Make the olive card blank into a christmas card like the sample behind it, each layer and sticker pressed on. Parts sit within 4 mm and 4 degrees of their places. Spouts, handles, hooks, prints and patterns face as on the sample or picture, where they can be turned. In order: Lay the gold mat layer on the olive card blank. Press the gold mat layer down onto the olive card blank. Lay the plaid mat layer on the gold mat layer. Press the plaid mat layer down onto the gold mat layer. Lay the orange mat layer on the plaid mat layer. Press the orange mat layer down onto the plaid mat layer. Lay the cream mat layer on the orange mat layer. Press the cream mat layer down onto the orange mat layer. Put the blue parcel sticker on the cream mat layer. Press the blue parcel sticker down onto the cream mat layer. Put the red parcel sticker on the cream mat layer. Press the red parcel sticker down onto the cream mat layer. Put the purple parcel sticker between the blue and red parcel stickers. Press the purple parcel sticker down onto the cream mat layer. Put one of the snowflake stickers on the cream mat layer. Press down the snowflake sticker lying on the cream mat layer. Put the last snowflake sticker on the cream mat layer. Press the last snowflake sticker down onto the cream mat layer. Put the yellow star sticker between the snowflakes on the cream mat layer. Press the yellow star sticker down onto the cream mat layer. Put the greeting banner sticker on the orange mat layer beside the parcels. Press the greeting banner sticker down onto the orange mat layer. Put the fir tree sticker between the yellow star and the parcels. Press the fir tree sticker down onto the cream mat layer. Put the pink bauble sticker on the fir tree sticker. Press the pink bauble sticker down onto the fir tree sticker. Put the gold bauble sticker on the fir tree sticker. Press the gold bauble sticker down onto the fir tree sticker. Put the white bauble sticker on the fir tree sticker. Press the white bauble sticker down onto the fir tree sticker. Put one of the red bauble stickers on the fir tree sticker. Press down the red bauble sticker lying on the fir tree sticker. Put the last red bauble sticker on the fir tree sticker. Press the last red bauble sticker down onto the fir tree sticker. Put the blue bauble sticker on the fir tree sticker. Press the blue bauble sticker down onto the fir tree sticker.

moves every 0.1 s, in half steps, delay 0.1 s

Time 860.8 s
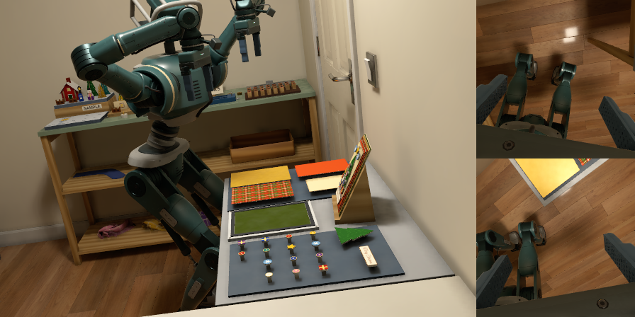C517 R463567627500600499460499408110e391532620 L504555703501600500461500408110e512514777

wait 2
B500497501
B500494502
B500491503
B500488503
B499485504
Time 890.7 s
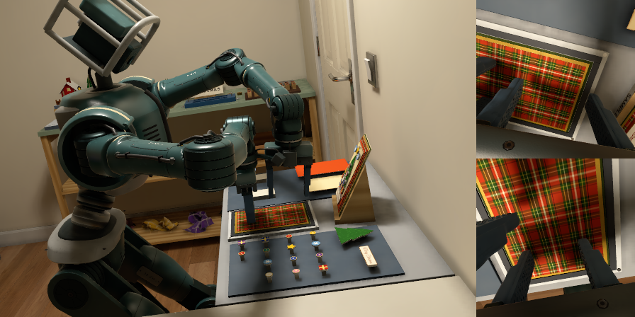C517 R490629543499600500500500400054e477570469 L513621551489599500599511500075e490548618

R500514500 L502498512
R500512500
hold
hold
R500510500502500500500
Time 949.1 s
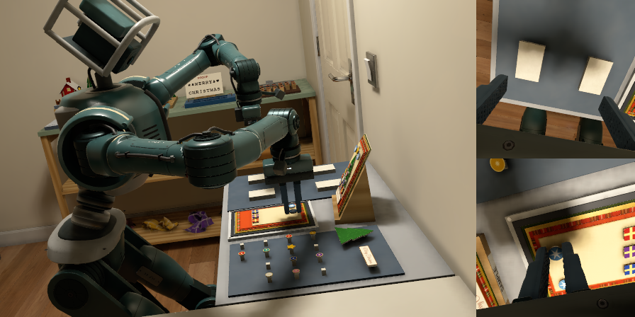C517 R514627535500600500400500502017e477568469 L498605602500600500499500400110e475541673

R500512498
R502504500500502500510
R502500500500500500506
hold
R500500500
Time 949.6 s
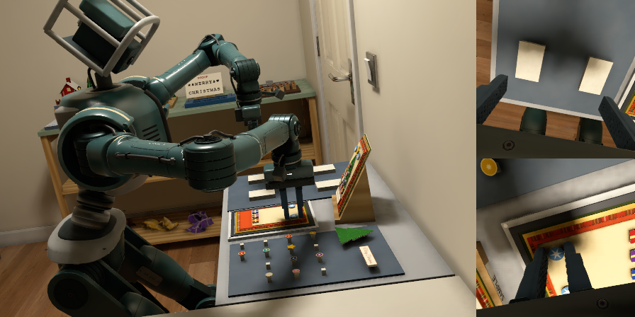C517 R514630535500600500400500506023e477570469 L498605602500600500499500400110e475541673

R500496500
R500490500
R500486500
hold
hold
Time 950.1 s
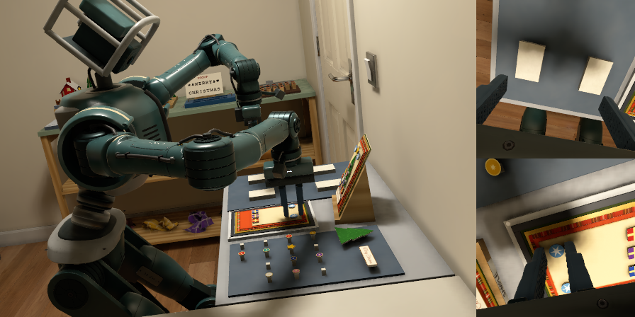C517 R514628535500600500400500506023e477569469 L498605602500600500499500400110e475541673

R500500500500500500484
hold
hold
hold
R500502500
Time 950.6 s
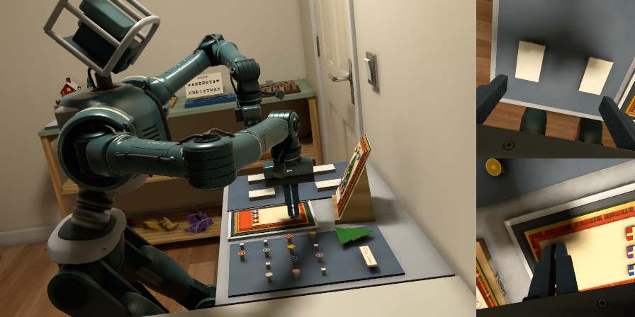C517 R514628535501600500400500506003e477569469 L498605602500600500499500400110e475541673

R500506500
R500510500
R500512500
R500510500
hold
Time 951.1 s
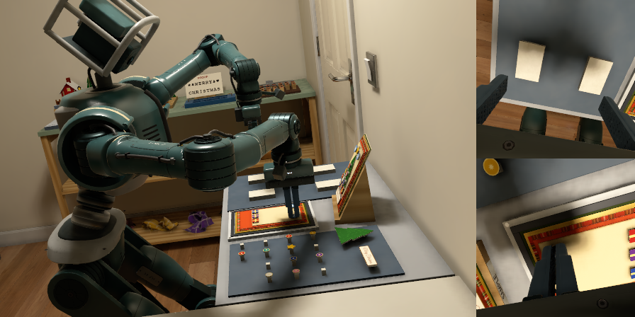C517 R514629535501600500400501506003e477570469 L498605602500600500499500400110e475541673

hold
R500500500
R500492500
R500482498
R499474492500500500527
R496478470
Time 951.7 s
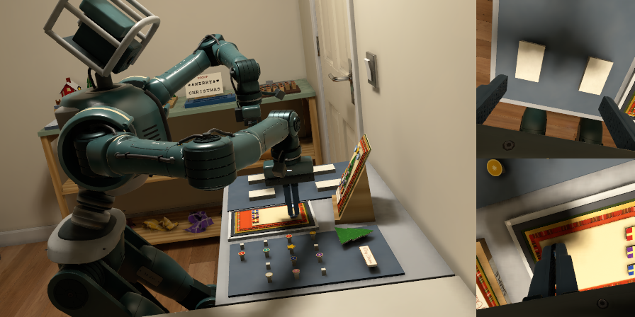C517 R514627535500600500400500506003e477569469 L498605602500600500499500400110e475541673

R492486445
R488492417500498500500
R487494397
R486496389500498500500
R484496391
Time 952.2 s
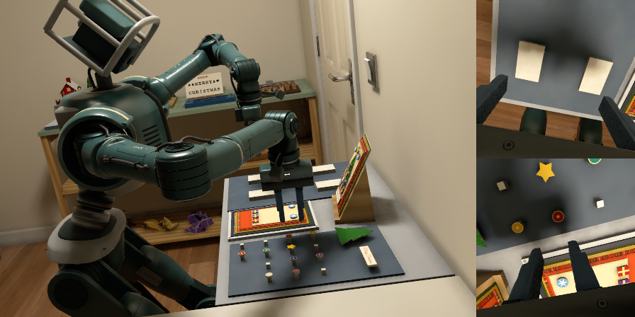C517 R512623516500600500400500505030e466568458 L498605602500600500499500400110e475541673

R487498409498498500500
R490498431
R496498460
R500498484500500500500
R500500498
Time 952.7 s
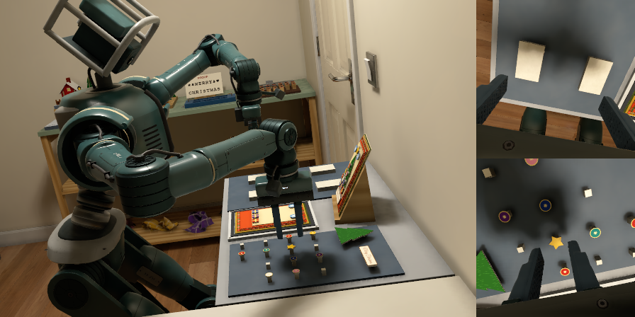C517 R509623498500600500400500504030e452568448 L498605602500600500499500400110e475541673

hold
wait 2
R500508500500498500500e500494502
R500518500
R500528500500496500500
R498534500500496500500
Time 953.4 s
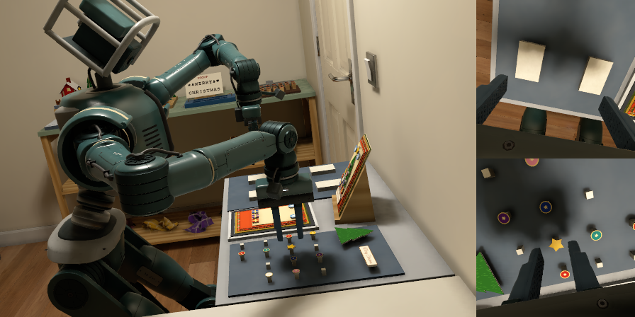C517 R509625497500600500400500503030e452568448 L498605602500600500499500400110e475541673

R500526500500496500500
R500512500
hold
hold
R500500500500500500483
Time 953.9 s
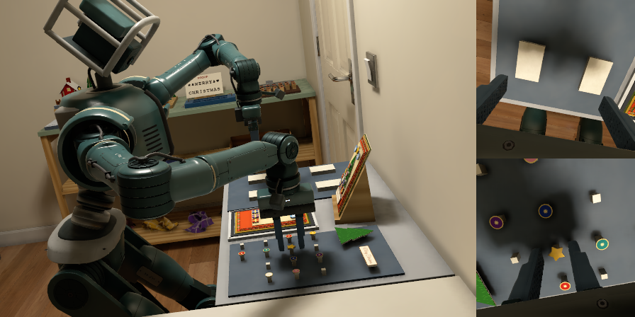C517 R509630497500600500400500500030e452569448 L498605602500600500499500400110e475541673

hold
hold
hold
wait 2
R500498500
R500494500
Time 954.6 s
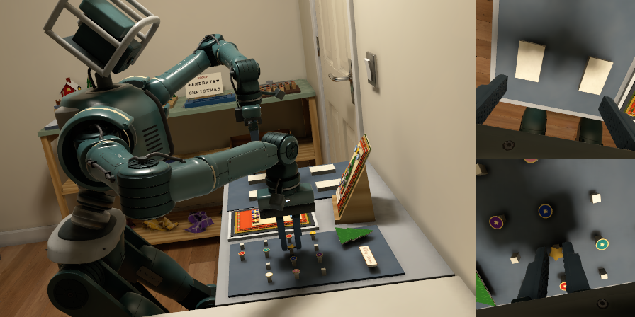C517 R509630497500600500400500500018e452569448 L498605602500600500499500400110e475541673

R500486502
R501480510
R504478524
R508486555
R513494585
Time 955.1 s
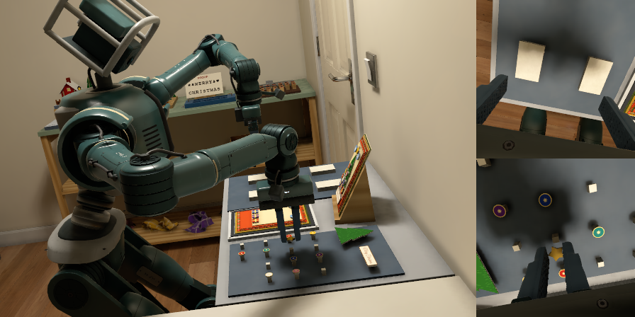C517 R509625501500600500400500500018e453569449 L498605602500600500499500400110e475541673

R516500605
R518500610e576494562
R519500612
R518500610
R515500599
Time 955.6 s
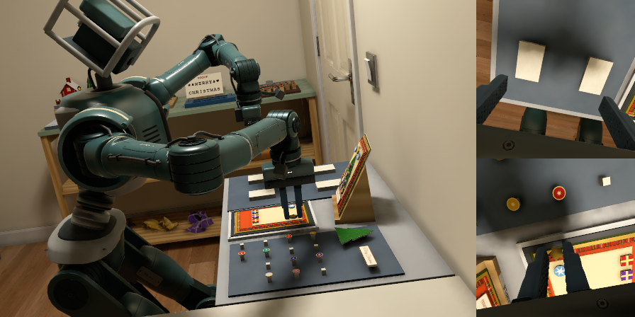C517 R514625531500600499400500500018e475568467 L498605602500600500499500400110e475541673

R512500581
R507500549
R503500522
R501500506
hold
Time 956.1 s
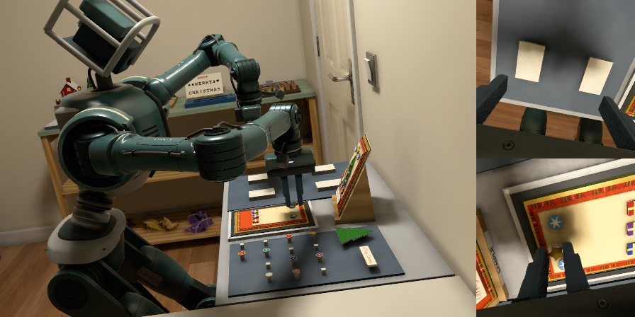C517 R516625543501600500400501500018e482568476 L498605602500600500499500400110e475541673

hold
hold
R500504498
R500510498
R500520498
R500524498
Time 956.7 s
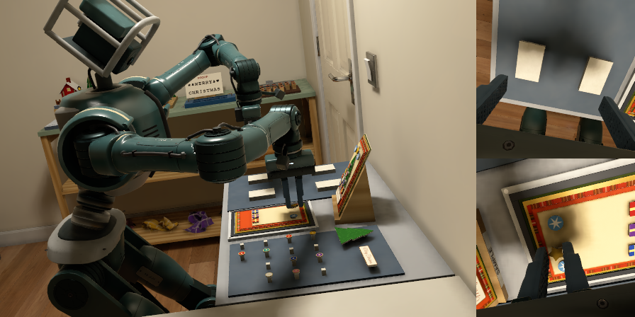C517 R516627543501600500400501500018e481569476 L498605602500600500499500400110e475541673

R500518498
R500506498500502502510
R500500498500502500506
R500500500500500500500
hold
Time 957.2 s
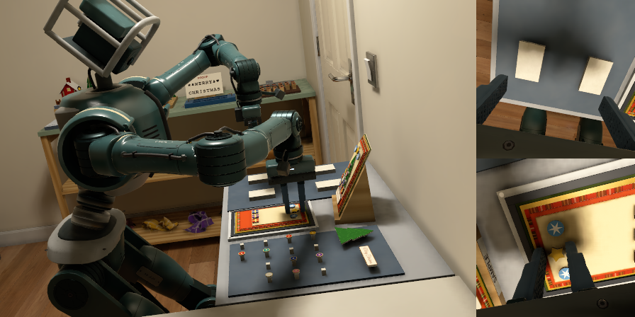C517 R516629543500600500400500501024e481570475 L498605602500600500499500400110e475541673

hold
R500494500
R500486500
hold
R500494500
hold
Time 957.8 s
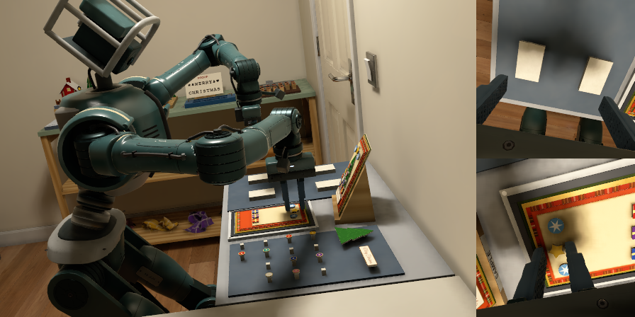C517 R516628543500600500400500501024e481569476 L498605602500600500499500400110e475541673

R500500500500500500483
hold
hold
hold
hold
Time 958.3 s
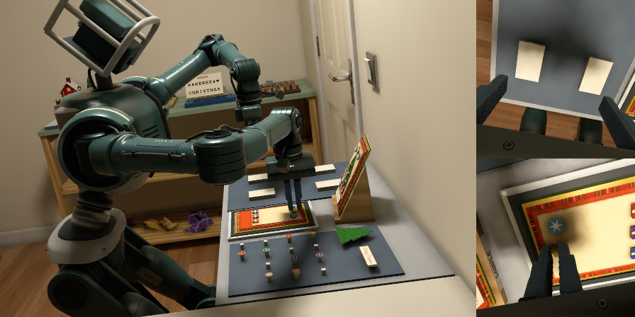C517 R516628543500600500400500501004e481569476 L498605602500600500499500400110e475541673

hold
R500502500
R500508500
R500512500
R500510500
R500508500
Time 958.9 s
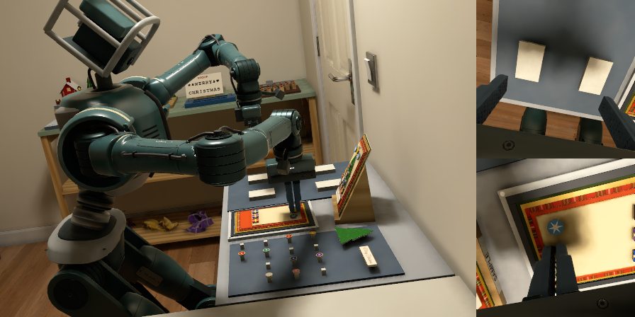C517 R516629543500600500400500501004e481570476 L498605602500600500499500400110e475541673

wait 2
R500500500
R500492500
R502482498
R503472493500504500540
R512478474500518500540
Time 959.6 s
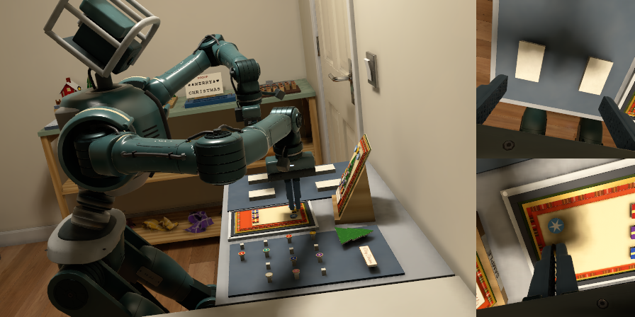C517 R516626542500600500400500502004e481569475 L498605602500600500499500400110e475541673

R521488452500534500540
R532494429500550500540
R539496411500562500540e470494460
R542496403500566500540e468494460
R542496403498566500540e471496466
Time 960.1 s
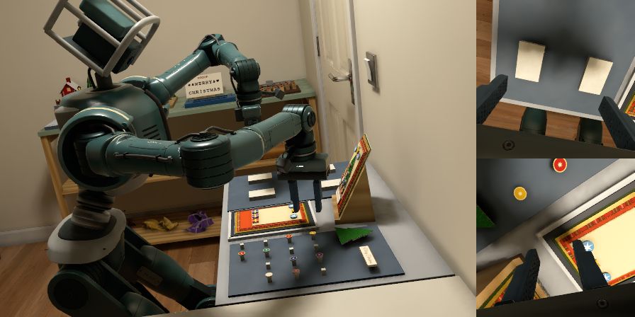C517 R523624526500600500408500540045e476568468 L498605602500600500499500400110e475541673

R543496405498568500539e474496472
R543496405498568500500
R542496403500566500500
R542496403500566500500
R542496403500566500500
